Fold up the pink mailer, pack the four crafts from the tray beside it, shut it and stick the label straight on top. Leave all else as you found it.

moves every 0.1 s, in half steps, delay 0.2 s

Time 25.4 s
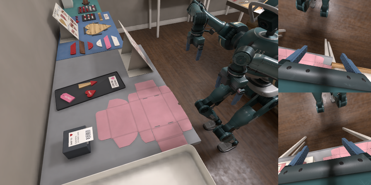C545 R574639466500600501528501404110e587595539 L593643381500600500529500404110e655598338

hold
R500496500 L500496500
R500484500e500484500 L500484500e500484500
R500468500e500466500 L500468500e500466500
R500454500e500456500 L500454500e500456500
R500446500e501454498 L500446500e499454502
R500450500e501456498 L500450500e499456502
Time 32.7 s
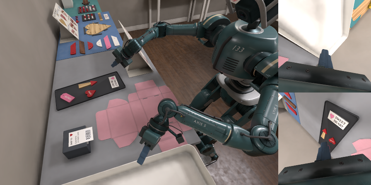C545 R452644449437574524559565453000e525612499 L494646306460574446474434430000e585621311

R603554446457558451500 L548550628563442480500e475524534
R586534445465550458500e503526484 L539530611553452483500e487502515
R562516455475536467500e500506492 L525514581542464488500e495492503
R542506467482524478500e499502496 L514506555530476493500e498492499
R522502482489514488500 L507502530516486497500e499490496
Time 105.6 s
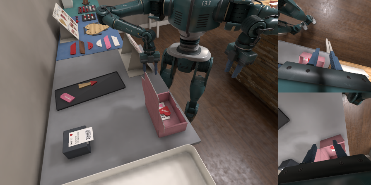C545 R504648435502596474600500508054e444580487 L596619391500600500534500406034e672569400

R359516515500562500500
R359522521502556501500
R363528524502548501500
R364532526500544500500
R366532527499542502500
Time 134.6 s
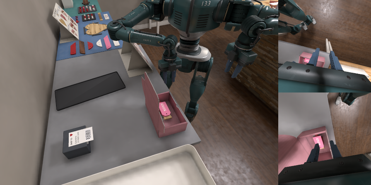C545 R533646415504598482597501525036e463589456 L596619391500600500534500406034e672569400

R500500500
hold
B500501499
B500503496
B500507492
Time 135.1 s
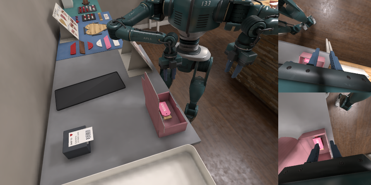C545 R533645417504598483597500525036e462588456 L596619391500600500534500406034e672569400

B499510489
B499513486
B499516482
B499519478
B499521475
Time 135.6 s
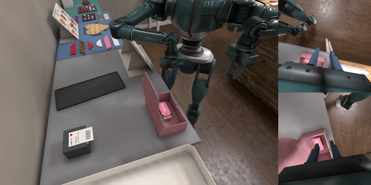C545 R535645416504598483598500521036e465588458 L597619389500600500530500405034e672569396

B499524472
B499527469
B499529467
B499531465
B499533462
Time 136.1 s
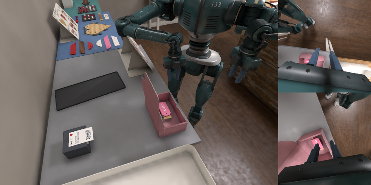C545 R538645416502598483599500511036e473588464 L597619382500600500520500402034e673569382

B499534459
B500536458
B500537457
B499539456
B499539455
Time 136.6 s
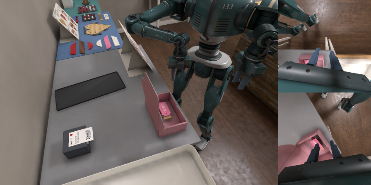C545 R543645414499598482600500496036e485588471 L597619372500600500506500400034e672569361

B499540454
B499540453
B499541453
B499540454
B499540454
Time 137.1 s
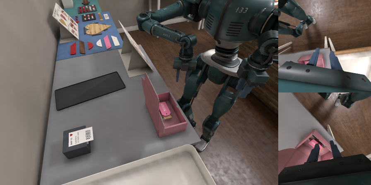C545 R549645411496598483598500479036e501588477 L594619360500600500488500401034e667569337

B499539455
B499538456
B499537457
B499536458
B499534460
